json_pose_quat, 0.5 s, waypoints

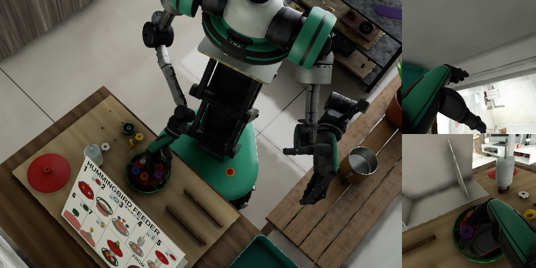R 469 -57 78, 60 45 -66, 59 -81 -1, 21, tips 15 22 124, 15 72 125, 6 44 70, -10 41 62, -22 40 56. L 530 323 673, 83 -55 10, -55 -78 31, 96, tips 15 12 123, 21 -106 124, 4 -106 125, -13 -107 122, -28 -104 102. Base. Camera 1011 224 1628, -43 -13 -89, -47 88 10
{"right": {"position": [0.469, -0.057, 0.078], "rotation": [0.131, -0.867, -0.282, -0.390], "gripper": 0.021, "thumb": [0.015, 0.022, 0.124], "index": [0.015, 0.072, 0.125], "middle": [0.006, 0.044, 0.070], "ring": [-0.010, 0.041, 0.062], "little": [-0.022, 0.040, 0.056]}, "left": {"position": [0.530, 0.323, 0.673], "rotation": [0.322, 0.663, -0.090, 0.670], "gripper": 0.096, "thumb": [0.015, 0.012, 0.123], "index": [0.021, -0.106, 0.124], "middle": [0.004, -0.106, 0.125], "ring": [-0.013, -0.107, 0.122], "little": [-0.028, -0.104, 0.102]}, "base": [0.000, 0.000, 0.000]}

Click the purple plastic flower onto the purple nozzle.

{"right": {"position": [0.458, -0.040, 0.077], "rotation": [0.168, -0.864, -0.297, -0.371], "gripper": 0.022, "middle": [0.006, 0.043, 0.073], "ring": [-0.010, 0.040, 0.066], "little": [-0.021, 0.039, 0.059]}, "left": {"position": [0.530, 0.322, 0.673]}}
